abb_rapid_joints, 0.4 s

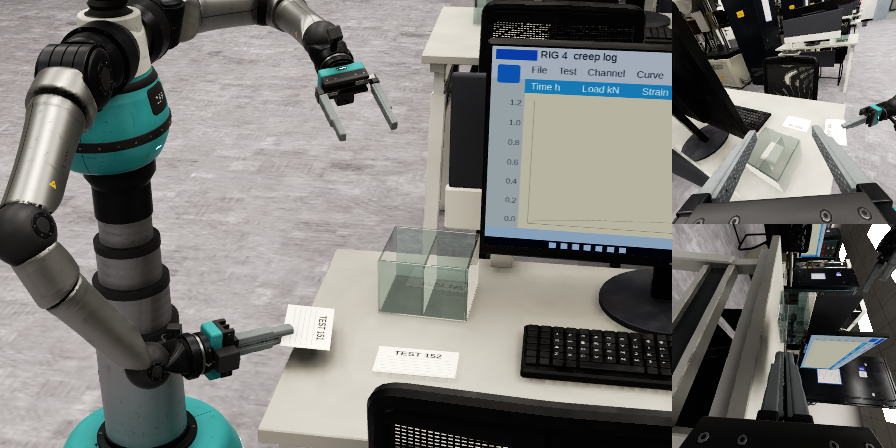R joints 1 66 -60 86 -144 -50 -76, 344 -231 40, 73 67 -8, 11 1 99, 1. L joints 77 67 -83 126 -100 24 -3, 429 45 287, 48 -77 -43, -87 -49 -9, 80. Torso joints 233. Camera 728 -1702 927, -18 89 -42, 98 19 -2
T_ROB_R: MoveAbsJ [1.5,66.1,-60.0,86.2,-144.0,-49.9,-75.5], vmax, fine, tool0;
T_ROB_R: g_MoveTo 1.1;
T_ROB_L: MoveAbsJ [76.6,66.8,-83.3,126.1,-100.4,23.9,-2.7], vmax, fine, tool0;
T_ROB_L: g_MoveTo 80.0;
Set_torso [232.9];

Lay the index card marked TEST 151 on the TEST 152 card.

T_ROB_R: MoveAbsJ [16.0,82.4,-62.6,108.2,-147.6,-17.6,-45.6], vmax, fine, tool0;
T_ROB_R: g_MoveTo 0.2;
T_ROB_L: MoveAbsJ [76.6,66.8,-83.3,126.2,-100.4,23.9,-2.7], vmax, fine, tool0;
